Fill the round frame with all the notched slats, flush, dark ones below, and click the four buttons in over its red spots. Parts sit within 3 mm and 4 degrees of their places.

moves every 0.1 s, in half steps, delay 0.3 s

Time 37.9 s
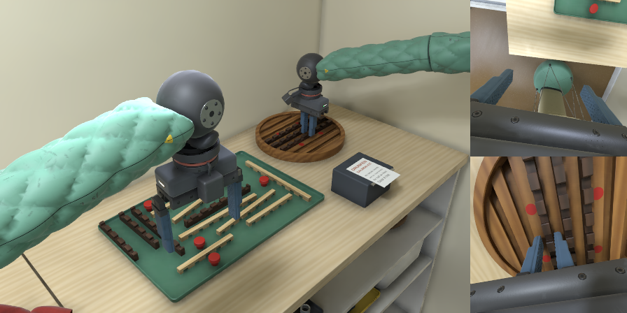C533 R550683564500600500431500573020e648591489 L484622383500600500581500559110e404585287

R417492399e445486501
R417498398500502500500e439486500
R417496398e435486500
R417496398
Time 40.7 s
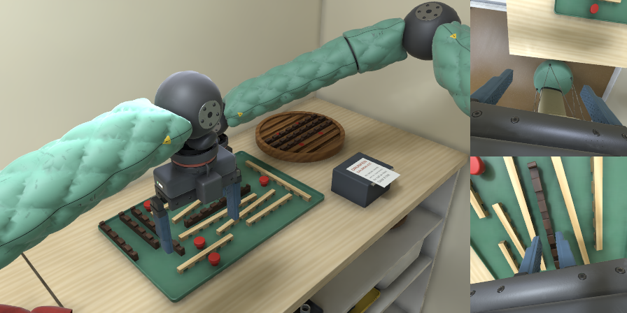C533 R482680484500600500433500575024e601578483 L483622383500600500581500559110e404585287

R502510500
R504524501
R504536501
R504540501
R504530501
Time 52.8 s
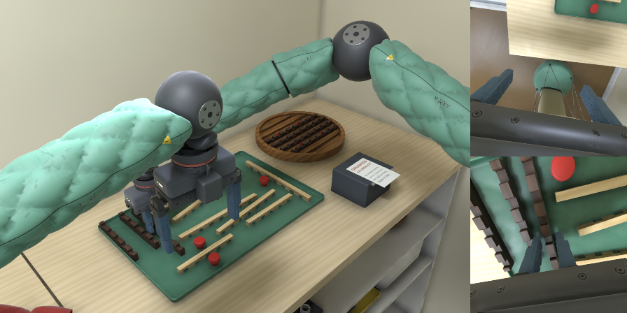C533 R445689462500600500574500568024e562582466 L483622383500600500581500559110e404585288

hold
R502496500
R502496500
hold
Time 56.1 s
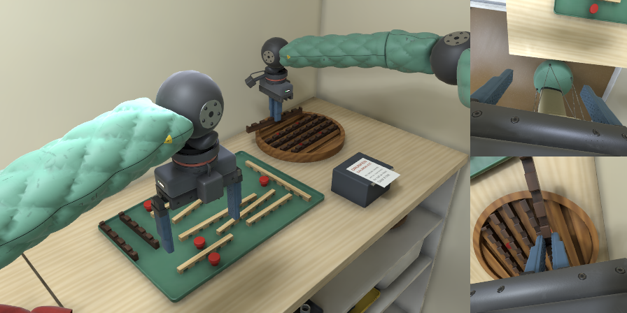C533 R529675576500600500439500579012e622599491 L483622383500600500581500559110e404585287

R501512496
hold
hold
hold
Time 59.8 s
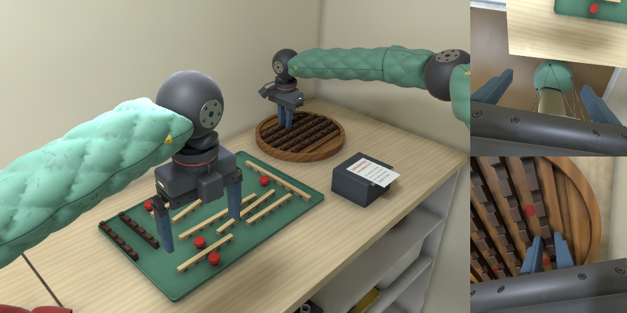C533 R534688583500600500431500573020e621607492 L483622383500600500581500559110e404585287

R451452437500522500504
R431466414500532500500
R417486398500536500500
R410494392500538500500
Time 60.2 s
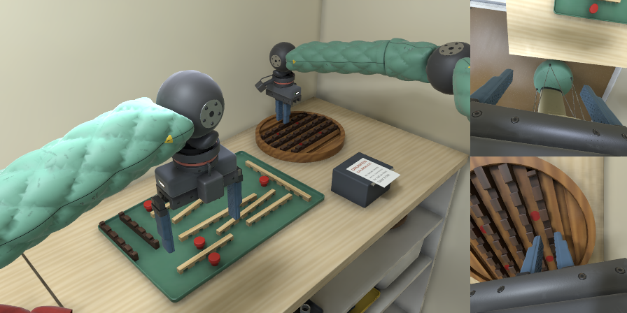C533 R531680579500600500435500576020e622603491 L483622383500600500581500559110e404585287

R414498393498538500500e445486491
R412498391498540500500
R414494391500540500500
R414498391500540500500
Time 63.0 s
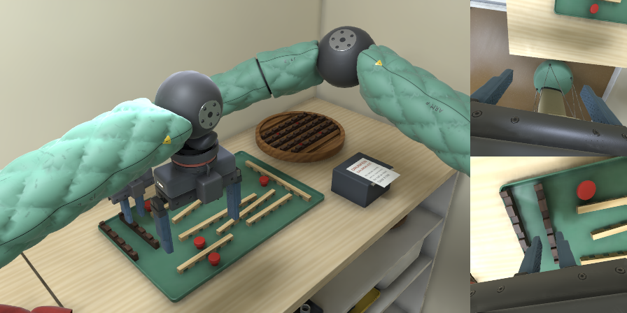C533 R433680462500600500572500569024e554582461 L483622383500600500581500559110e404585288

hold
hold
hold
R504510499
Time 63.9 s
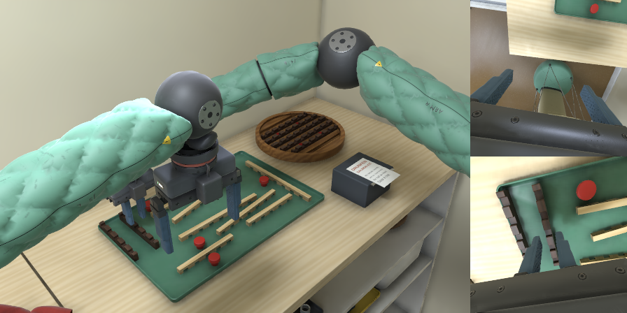C533 R434683462500600500572500569024e554583461 L483622383500600500581500559110e404585288

R502506498
hold
hold
R504496501500500500477
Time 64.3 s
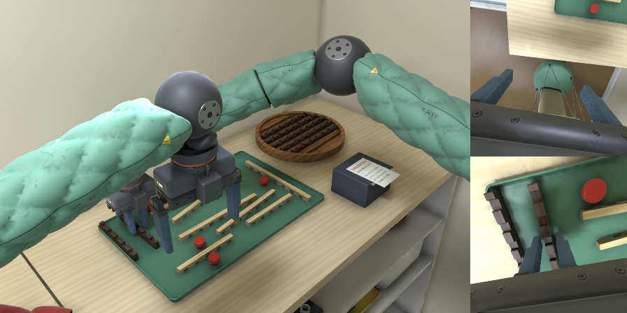C533 R434690462500600500572500569024e553586461 L483622383500600500581500559110e404585288

hold
hold
R502498498
hold
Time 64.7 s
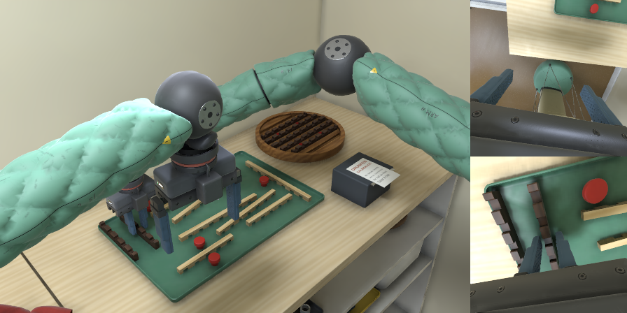C533 R434690462500600500572500569018e553586461 L483622383500600500581500559110e404585288

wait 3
R502484498
R504468501
R511442506500498500500
R526426514500492500500
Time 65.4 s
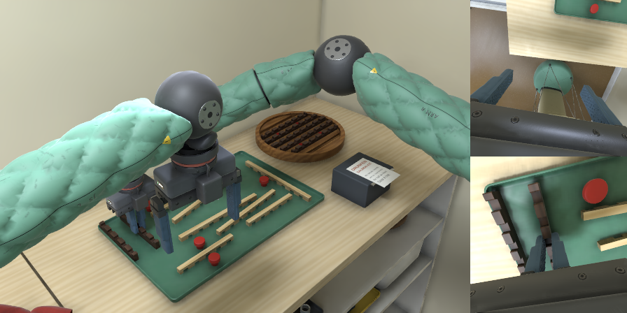C533 R434690462500600500572500569012e552586461 L483622383500600500581500559110e404585288

R557432538500482500500
R587456561500470500500
R605480576498464500500e585498550
R609490578498464500500
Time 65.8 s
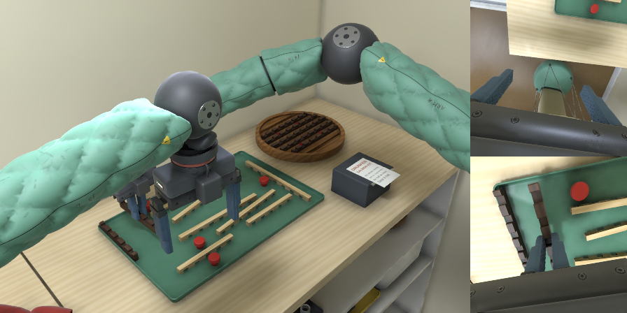C533 R437678464500600500569500572012e556581462 L483622383500600500581500559110e404585288

R607496576500464500500
R608498574500464500500
R608496574500464500500
R611496577500462500500e589518537
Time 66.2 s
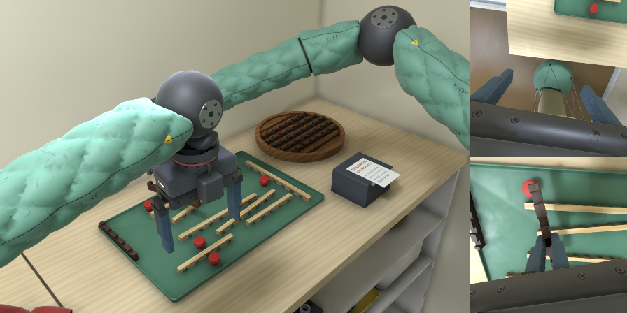C533 R458675480500600500549500587012e576576472 L483622383500600500581500559110e404585288

R611496577500462500500e590516531
R611496577500462498500e585522528
R609498576500464498500e581528525
R609498576500462498500e584528522
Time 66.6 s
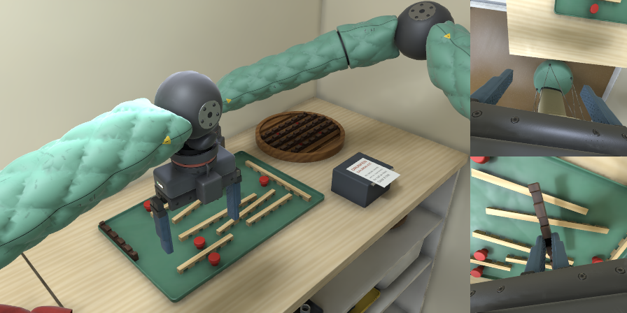C533 R479675495500600500524500597012e597577481 L483622383500600500581500559110e404585287

R610496574500462500500e582524517
R608496574500464500500e579524513
R609498576500464500500e577526510
R611498577500462500500e576530508
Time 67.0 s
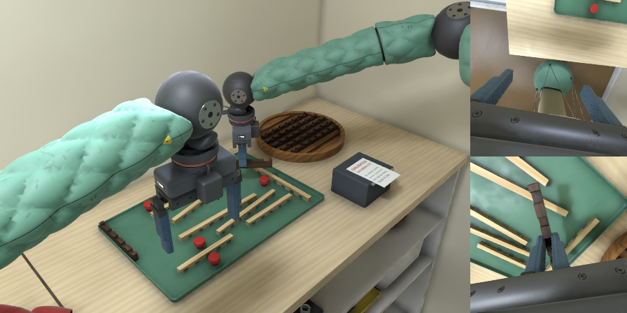C533 R504675513500600500494500600012e623580487 L483622383500600500581500559110e404585287

R608498574500462500500e570528505
R609498576500464498500e566528503
R609496576500464498500e561528502
R610496574500462500500e559528499
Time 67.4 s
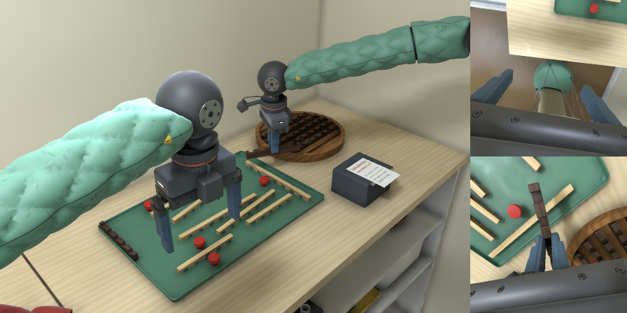C533 R526675528500600500468500595012e643584488 L483622383500600500581500559110e404585287

R606500574500462500500e553530498
R602502571500464500500e545526497
R586512558500470498500
R564520543502478498500
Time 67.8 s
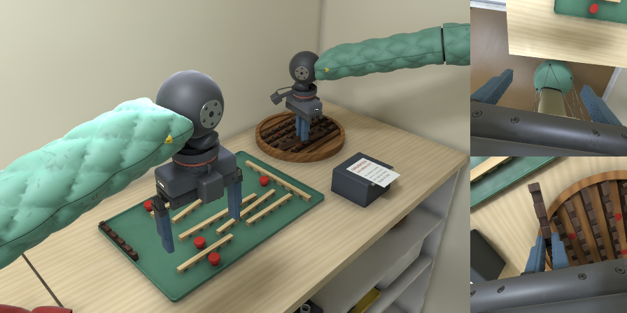C533 R546675542500600500447500585012e655587487 L483622383500600500581500559110e404585287

R533524522
R511520506500496500500
R498512498
R499502496
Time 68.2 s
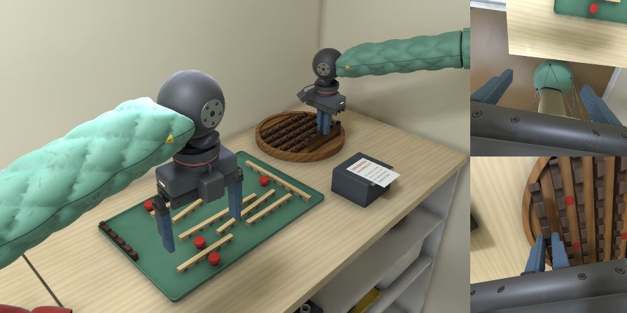C533 R562679554500600500432500573012e666593486 L484622383500600500581500559110e404585287

hold
hold
hold
hold
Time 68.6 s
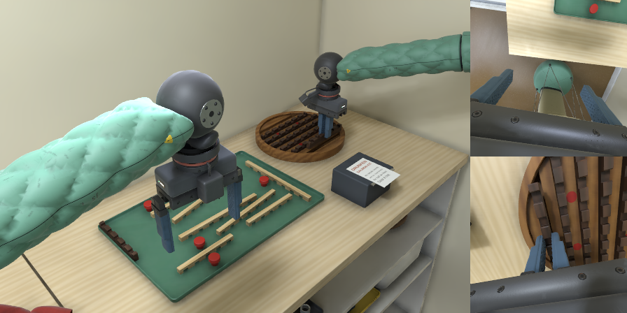C533 R562681554500600500431501573012e665594486 L483622383500600500581500559110e404585287

R497496495
R495496495
hold
hold
hold
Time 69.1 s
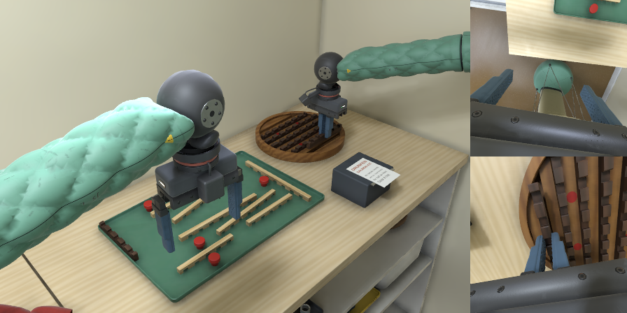C533 R562681554500600500431500573012e666594486 L484622383500600500581500559110e404585287

hold
R500500498
R500504498
R501506496
R501506496
R500506498
R500506498
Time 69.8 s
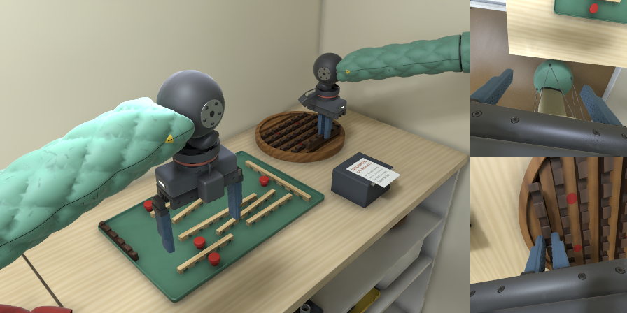C533 R562682554500600500431501573012e665594487 L483622383500600500581500559110e404585287

R500506498
R501506496
R501506496
R501506496
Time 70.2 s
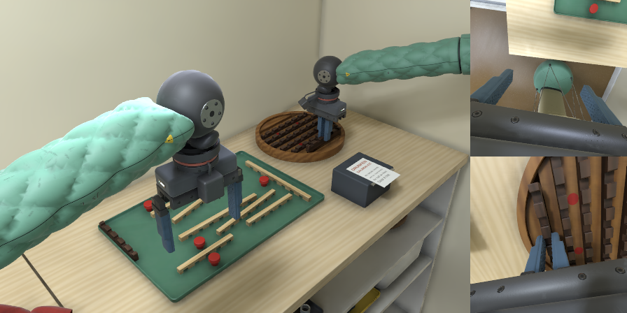C533 R562684554500600500431500573012e665595487 L483622383500600500581500559110e404585287

R500508498
R500506498
R499504496
R499500496
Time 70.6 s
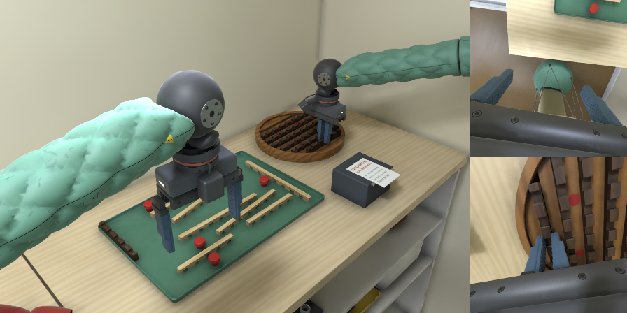C533 R562686554500600500432500573012e665596487 L483622383500600500581500559110e404585287

hold
hold
R500496498502500500510
R500496498500500500508
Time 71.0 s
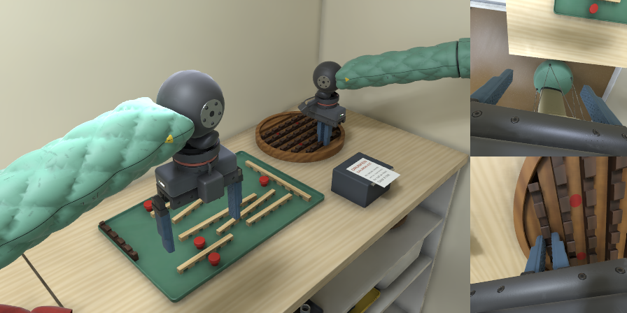C533 R562688554500600500432500573012e665596487 L483622383500600500581500559110e404585287

R500496498500500500500
hold
R501492496
R501478496
R491462491500498500500e479486503
R471450477500490500500
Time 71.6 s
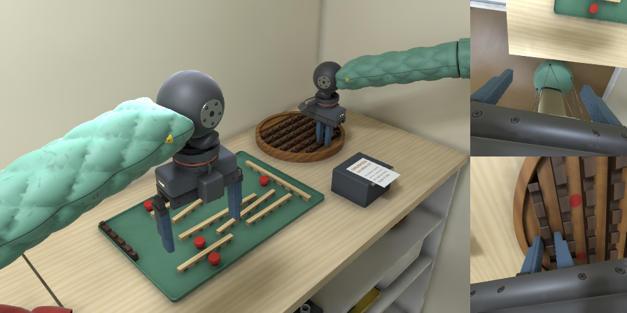C533 R562688554500600500432500573020e665596487 L483622383500600500581500559110e404585287

R444448457500482500504
R415464436500472500500
R397482423500468500500e423490512
R388494417500464498500e407492513
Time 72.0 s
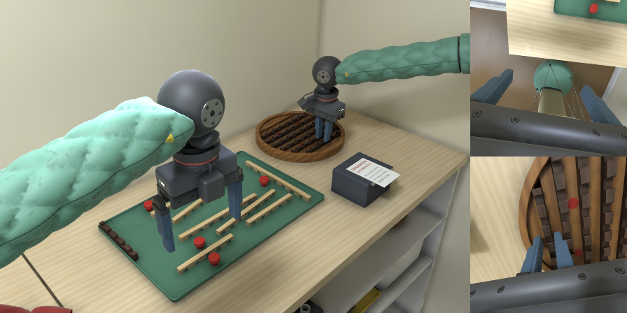C533 R558681551500600500428500570020e663592487 L484622383500600500581500559110e404585287

R388496415500464500500e405492511
R388498415500464500500
R392496418500464500500
R392496418500464500500e396506505
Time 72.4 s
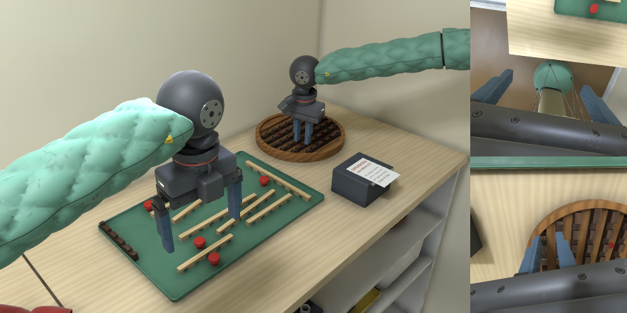C533 R540677538500600500416500554024e653590488 L483622383500600500581500559110e404585287

R390496417500464502500e394504501
R390498417500466502500e391508499
R392498418500466500500e391512495
R390496417500464500500e386510490
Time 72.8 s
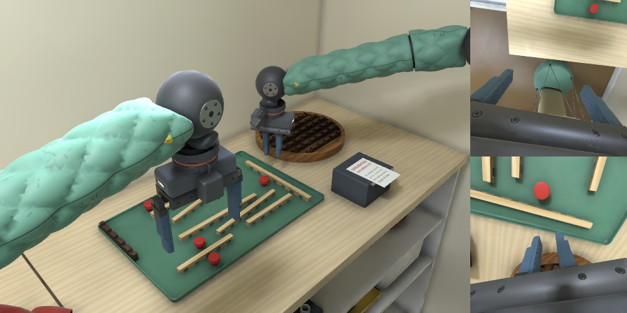C533 R514678519501600500404501528024e631588489 L483622383500600500581500559110e404585287

R393496420500464502500e389512486 L502498498
R392496418500464502500
R395498420500466500500
R394498418500464500500
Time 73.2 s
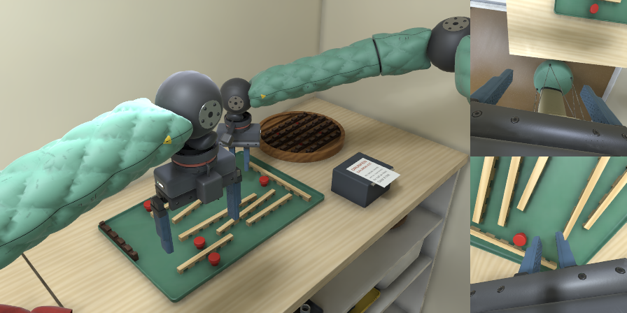C533 R494678505501600500400501507024e616588488 L483622383500600500581500559110e404585287

R391496420500464502500e382522467
R395498420500464502500e383520461
R392496418500464502500
R394496418500464500500
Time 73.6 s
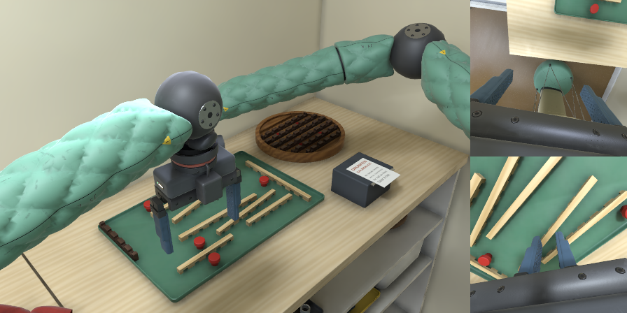C533 R471678488501600500402501481024e594590484 L483622383500600500581500559110e404585287

R393496420500466500500
R395498420500466502500
R401500423500466502500e391536436
R417500436502472502500e403530438
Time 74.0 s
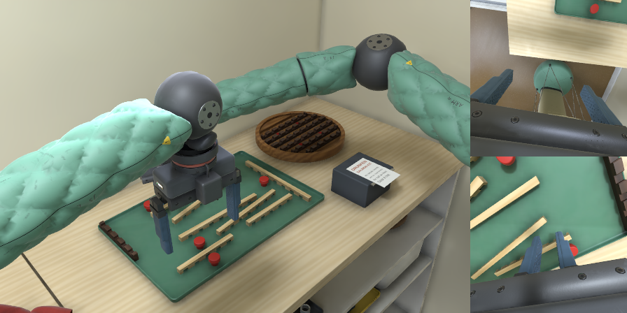C533 R449678472501600500410501456024e572592476 L483622383500600500581500559110e404585287

R435502449502478502500e419532446
R464508472500488502500e449532465
R486508488500494502500
R498504498
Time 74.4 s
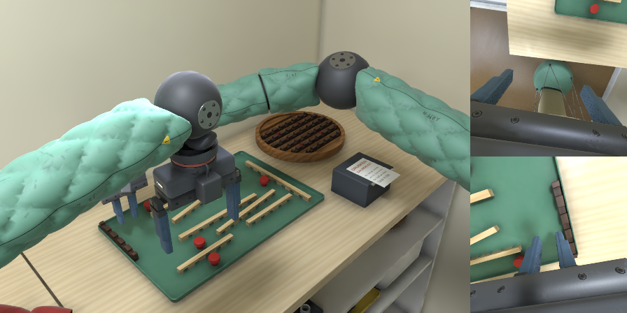C533 R426678455501600500424501435024e550598462 L483622383500600500581500559110e404585288

hold
R502498498500500500500
R502498498
R502502500
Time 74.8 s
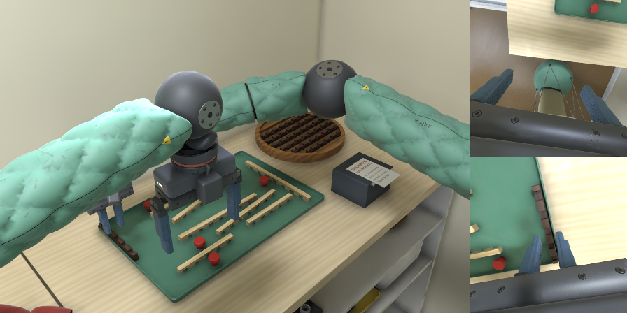C533 R423680453500600500426500432024e548599461 L483622383500600500581500559110e404585288

R504514501
R506528501
R506536501
R504534501
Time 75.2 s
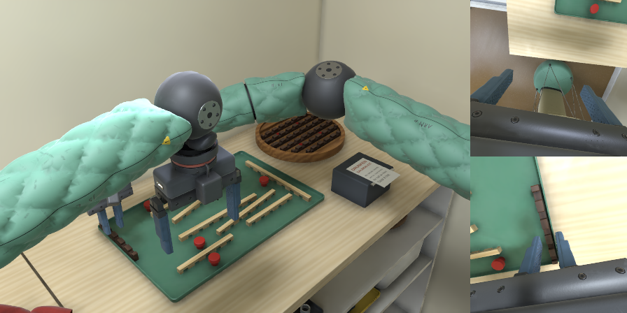C533 R422681453500600500427500432024e547600460 L483622383500600500581500559110e404585288

R502526500
R502514500
hold
hold
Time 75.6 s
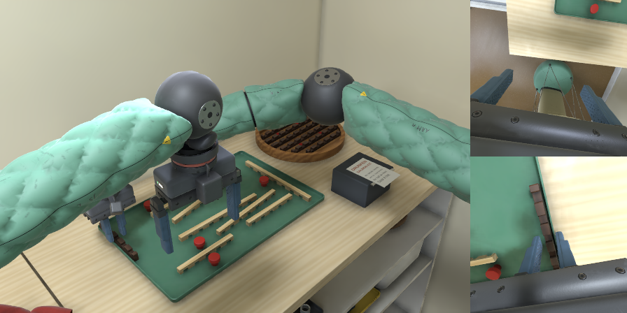C533 R423688453500600500426500432024e547604461 L483622383500600500581500559110e404585288

R504496499500500500477
hold
R502496498
hold
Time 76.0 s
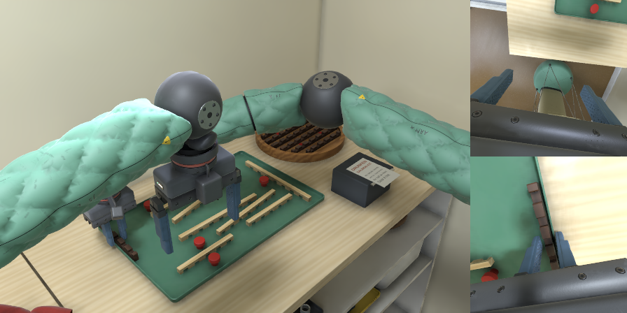C533 R423690453500600500426500432024e547604461 L483622383500600500581500559110e404585288

hold
hold
hold
hold
